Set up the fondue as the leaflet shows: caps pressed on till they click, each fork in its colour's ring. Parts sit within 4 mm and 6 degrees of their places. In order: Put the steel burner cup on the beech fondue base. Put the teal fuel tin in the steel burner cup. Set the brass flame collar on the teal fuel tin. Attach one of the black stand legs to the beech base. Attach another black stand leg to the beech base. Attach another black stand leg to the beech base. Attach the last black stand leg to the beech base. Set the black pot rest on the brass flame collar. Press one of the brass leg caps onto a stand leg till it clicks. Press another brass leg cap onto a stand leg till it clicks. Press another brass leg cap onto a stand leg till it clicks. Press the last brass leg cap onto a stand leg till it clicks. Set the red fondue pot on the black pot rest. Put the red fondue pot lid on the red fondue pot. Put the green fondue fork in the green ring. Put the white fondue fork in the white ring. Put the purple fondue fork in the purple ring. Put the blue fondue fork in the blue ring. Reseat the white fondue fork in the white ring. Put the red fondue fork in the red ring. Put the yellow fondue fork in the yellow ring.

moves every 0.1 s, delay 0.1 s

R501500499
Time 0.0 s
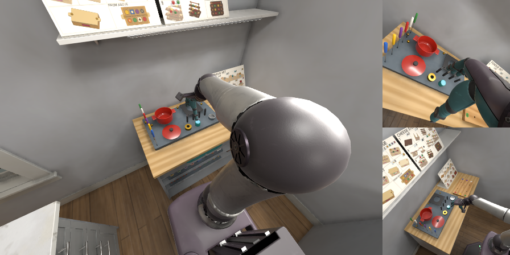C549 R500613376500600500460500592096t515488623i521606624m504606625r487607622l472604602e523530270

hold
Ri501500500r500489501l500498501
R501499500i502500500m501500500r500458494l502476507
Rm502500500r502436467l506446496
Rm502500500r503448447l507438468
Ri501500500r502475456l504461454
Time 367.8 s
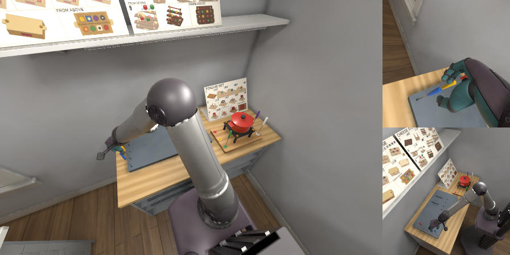C549 R402651338495600503411495545034t515522624i524572625m506572625r490540566l478539559e490542301

hold
R502499500
R503500501
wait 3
R502499499
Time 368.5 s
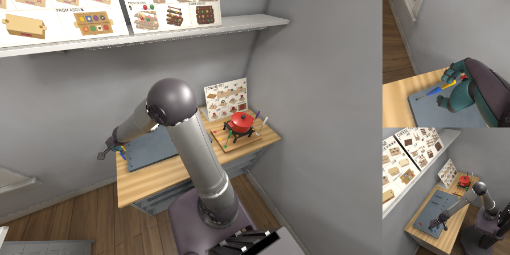C549 R402652339495600503411495545034t515522624i524572625m506572625r490540566l478539559e490542302

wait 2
R501508499t500504500i500495500m500496500
R501517498
R501524498i500495500m500496500
R500524499t500503500i500495500m500496500
R501517499t500503500i500495500m500496500
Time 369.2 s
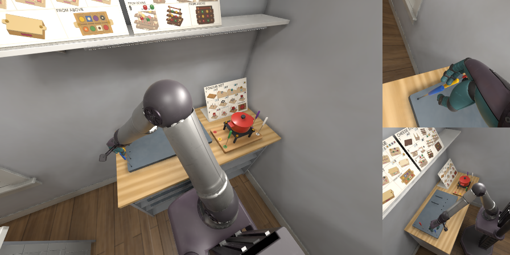C549 R402656339495600502411495545027t515526624i524567625m506568625r490540566l478539559e487543302

Rt500503500i500495500m500496500
Rt500503500i500495500m500496500
Rt500504500i500495500m500496500
Ri500494500m500496500
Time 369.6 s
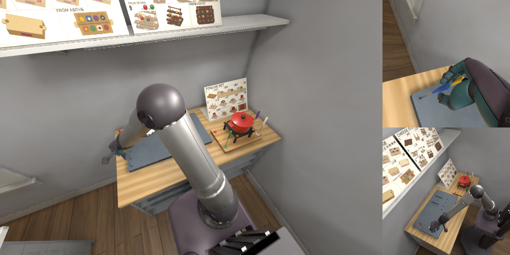C549 R402660338495600502411495545018t515529624i524561626m506563625r490540566l478539559e484545302

Rt500504500i500494500m500496500
Rt500504500i500494500m500496500
Rt500504500i500494499m500496500
Rt500504500m500495500
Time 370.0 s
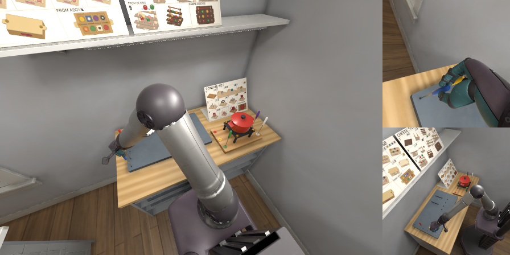C549 R402660338495600502411495545008t515533624i524554626m506558625r490540566l478539559e484545302

Rt500502499i500498499m500499499
Rt500507498i499498499m500498498r500501499l501500499
Rt501511496i499496498m500496497r500500497l501501497
hold
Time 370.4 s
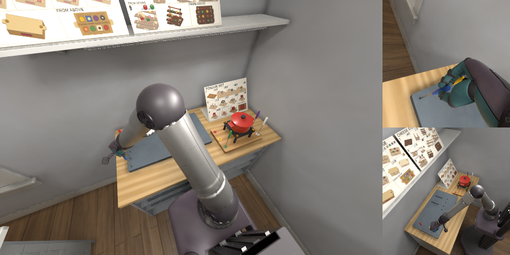C549 R402660338495600503411495545005t515534624i524551625m506557625r490540566l478539559e484545302

Rt501510497i499496499m500494498r500500497
Rr500500497l500500498
Rl500500498
Rm499493497r500500497l500501498
hold
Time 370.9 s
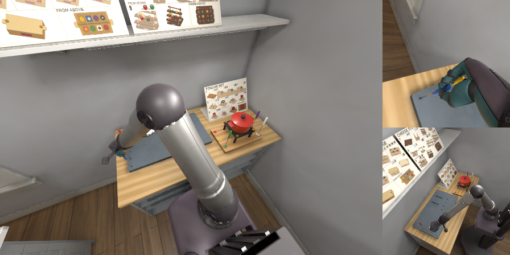C549 R402660338495600503411495545003t516536624i524550625m507557625r490540561l479540555e484545302

Rr500501497l500501498
hold
hold
Rt500510497m500495498r500498500l500500499
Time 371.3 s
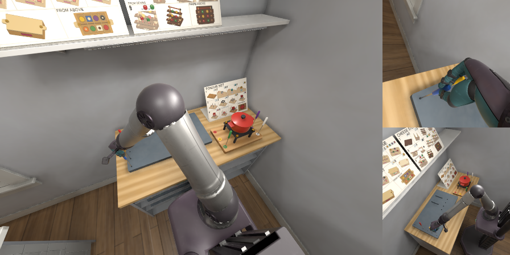C549 R402660338495600503411495545002t516536624i524550625m506557625r490541558l478541553e484545302

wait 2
Rr500499500
hold
Rm500496498
hold
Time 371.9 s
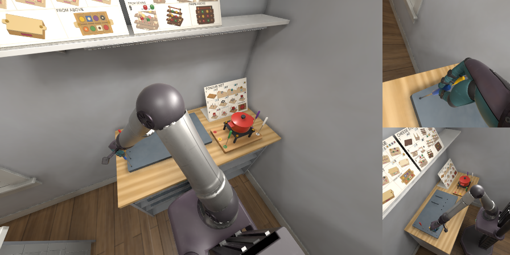C549 R402660338495600503411495545002t516536624i524550625m506557625r490538558l478541552e484545302

hold
hold
R502491500
R502482500
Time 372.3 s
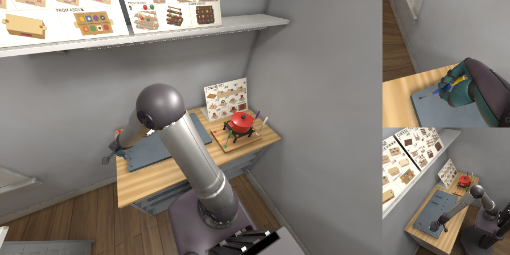C549 R402660338495600503411495545002t515537624i524550625m506558625r490538558l478541552e484545302

R502475500
R504471501
R514469505500502500500e528488500
R527467512500506500500e535485497
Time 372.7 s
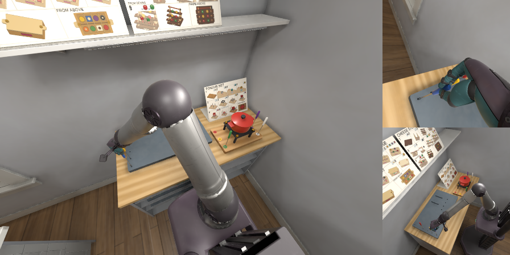C549 R402654339495600503411494545002t515537624i524550625m506558625r490538558l478541552e488542302

R544467520500509500500
R558468527500512500500
R568472531500514500500
R572475532500515500500
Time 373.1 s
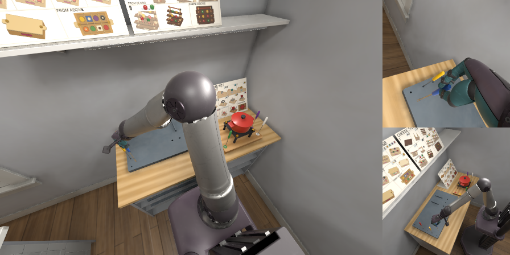C549 R413644344495600503415494552002t515537624i524550625m506558625r490538558l478541552e501537300

R574478533500516500500
R574480533500516500500
R575481534500516500500
R575482534500516500500
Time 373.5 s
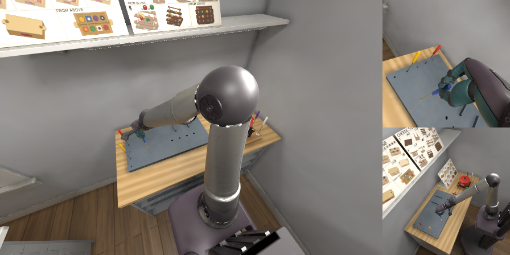C549 R435637355495600504425494566002t515537624i524550625m506558625r490538558l478541552e516533294

R576483535500516500500
R576484534500516500500
R576484535500516500500
R576484534500517500500
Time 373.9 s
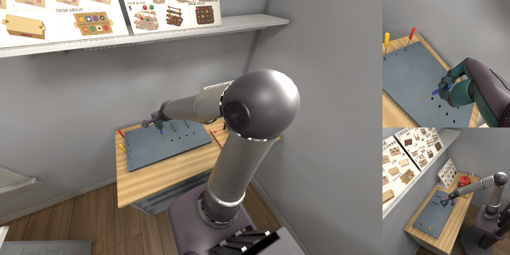C549 R459631366496600505438494578002t515537624i524550625m506558625r490538558l478541552e524531286

R576485535500517500500
R576485535500516499500
R576486535500516499500
R576486534500516499500
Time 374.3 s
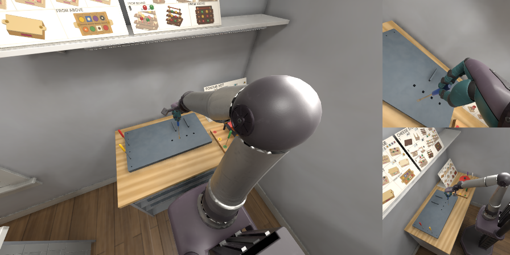C549 R482627378496600505453494588002t515537624i524550625m506558625r490538558l478541552e526530282

R576487534500517500500
R576487534501517500500
R576487535501516500500
R576487535501516500500
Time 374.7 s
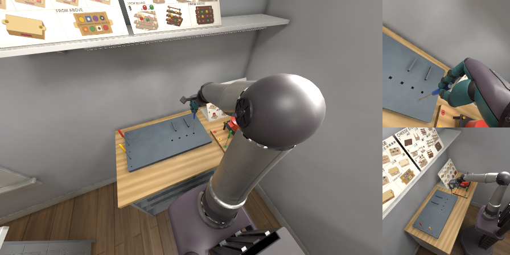C549 R506622389497600506470494595002t515537624i524550625m506558625r490538558l478541552e529531284

R576487534500516500500
R576487534500516500500
R576487534500517500500
R575487534501517499500
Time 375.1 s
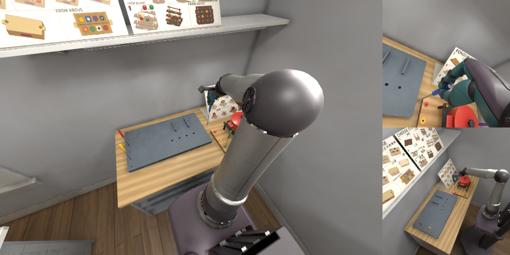C549 R530618400498600506487494599002t515537624i524550625m506558625r490538558l478541552e533532290

R575487534501517499500
R575487534500516499500
R575487534500516500500
R575488534500516500500e523519535
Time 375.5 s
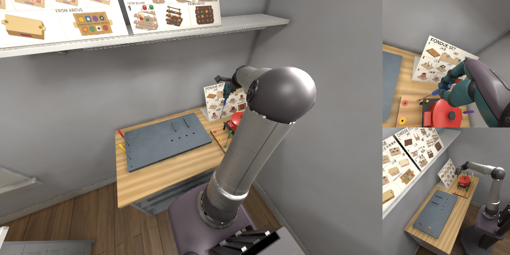C549 R554614412499600507505493600002t515537624i524550625m506558625r490538558l478541552e539536299

R575491534501517500500e524522536
R575495534501517499500
R575502534501517499500
R573509534501516499500
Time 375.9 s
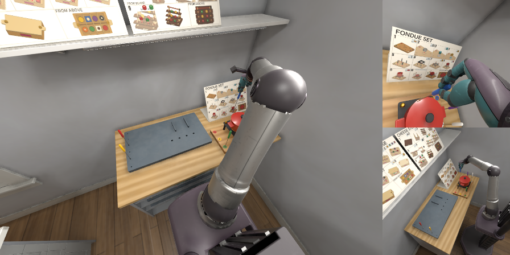C549 R578611423500600506523494597002t515537624i524550625m506558625r490538558l478541552e546542311

R570521532501515500500
R565533530501514500500
R557548525501513500500
R547560521501511499500
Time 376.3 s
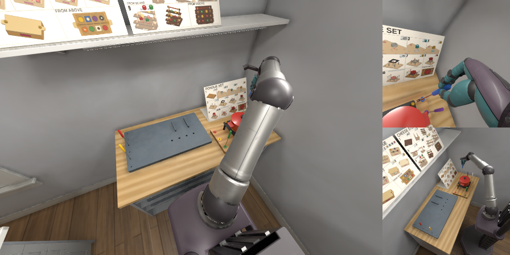C549 R601617434501600506539494592002t515537624i524550625m506558625r490538558l478541552e554555325

R534568515501508499500
R523571510500505499500
R513567505
R507557502
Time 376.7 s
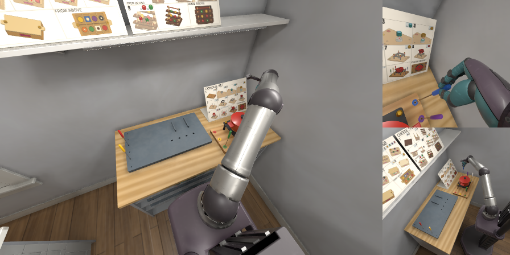C549 R614637440502600506548494587002t515537624i524550625m506558625r490538558l478541552e560570335

R503538500501501500500
hold
R499507498
hold
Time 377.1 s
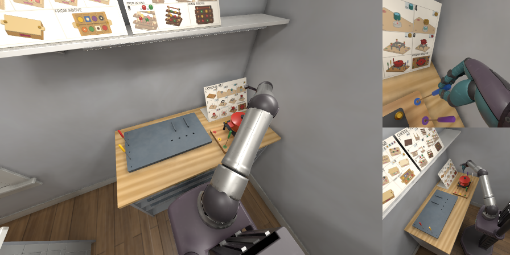C549 R616652441502600506550493587002t515537624i524550625m506558625r490538558l478541552e562576338

hold
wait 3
R499498498
R498498498
hold
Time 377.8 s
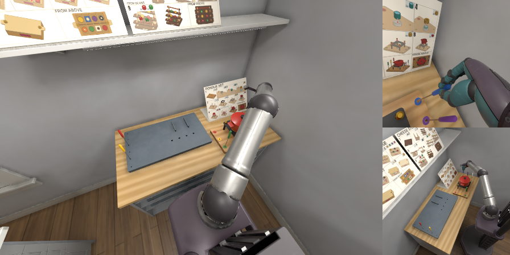C549 R616653441502600507550493586002t515537624i524550625m506558625r490538558l478541552e562576338

R498498498
hold
hold
hold
R501500499
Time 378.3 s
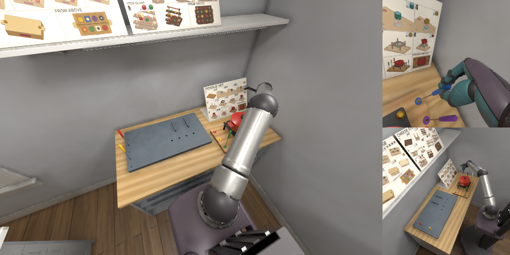C549 R615652441502600507550493586002t515537624i524550625m506558625r490538558l478541552e562576338

R504501499
R506502499
R506502498
R505503498
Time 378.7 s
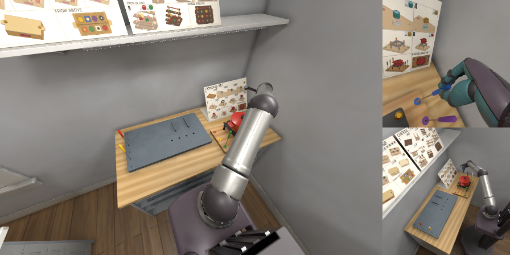C549 R616653441502600507550493587002t515537624i524550625m506558625r490538558l478541552e563576338

R502504498
R501504499
R500504499
R499504499500500499500
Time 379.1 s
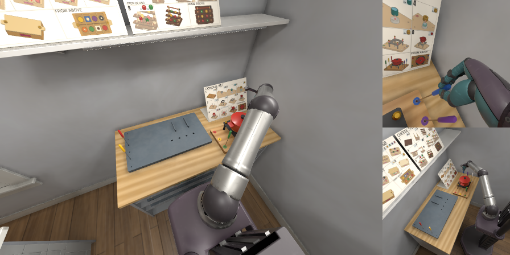C549 R617655441502600507550493586002t515537624i524550625m506558625r490538558l478541552e564578338

R498505498
R497505498501500498500
R496505498501500498500
R496505499502500497500
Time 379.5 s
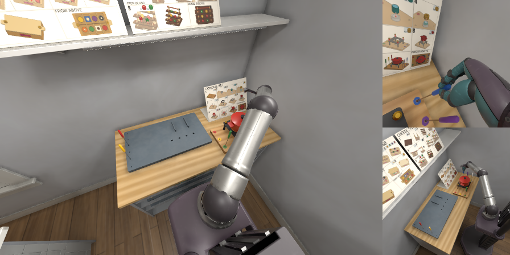C549 R617657441503600507550492586002t515537624i524550625m506558625r490538558l478541552e563578339

R495504499502500497500
R496505499502500497500
R496505499
R497506499
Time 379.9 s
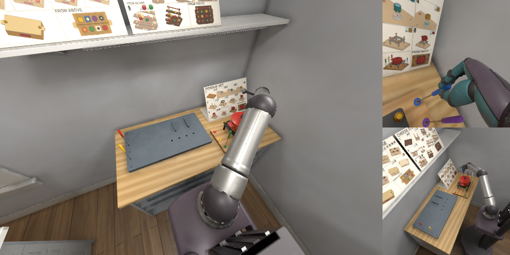C549 R616658441506599509549489586002t515537624i524550625m506558626r490538558l478541552e562577339

R498505499
R499505499
R499504498
R499503498
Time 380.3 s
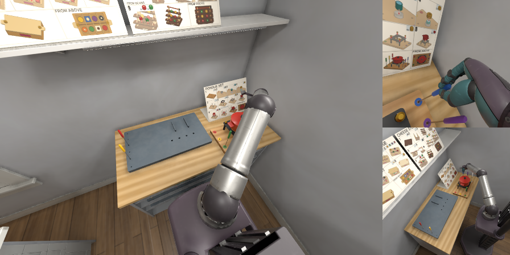C549 R616660441507599509549488586002t515537624i524550625m506558626r490538558l478541552e561578340

R499499499
hold
hold
R500499498
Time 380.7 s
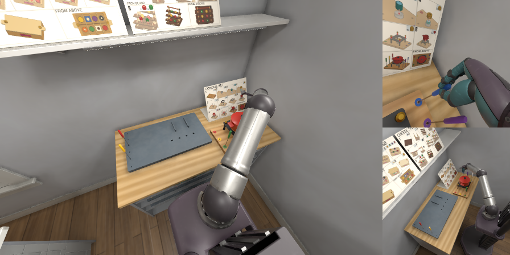C549 R616660442507599509549489586002t515537623i524550625m506559626r490538558l478541552e561578340

hold
hold
Rt500501500i500502501m500503500
Rt500501500m501503500
Rt500500499i500503501
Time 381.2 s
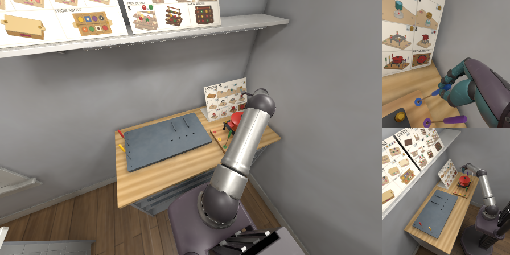C549 R616660441507599509549489586003t515537623i524550625m506559626r490538558l478541552e561578340

Rt500500499i500503501m501503500
hold
Ri500503500m501503499
Rt500500501i500502501m500503500r500499501
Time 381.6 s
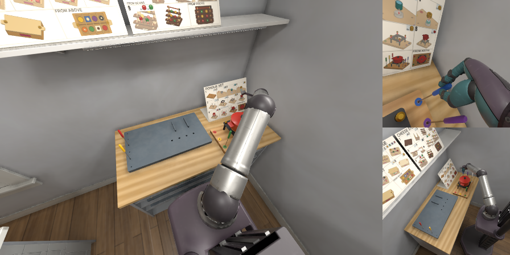C549 R616660441507599509549489586007t515537623i524555627m507564626r490538558l478541552e561578340

Rm499503500
Ri499503500m499503499
Ri499503500m499503499
Rm499503500
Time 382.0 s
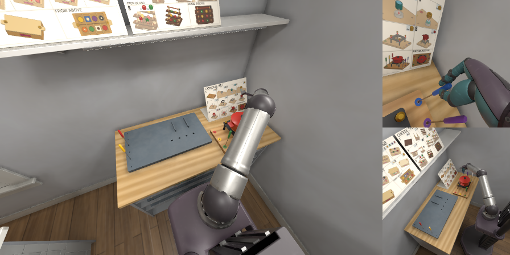C549 R616660441507599509549489586010t515537624i524557627m507567625r491537559l478541552e561578340

Ri499503501m499504501
Ri499503500m499504500
Rm499504500
Rt500494500i499503500m498504500
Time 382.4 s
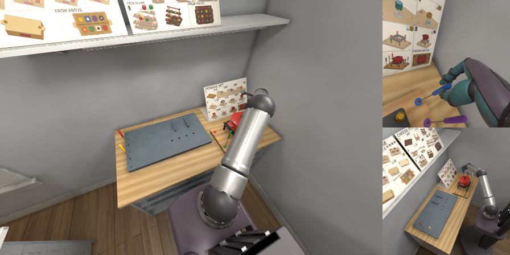C549 R616660441507599509549489586014t515537624i522561628m506571625r491537559l478541552e561578340

hold
Rt500494500i499503500
Rt499492500
Rt499492500i499503500
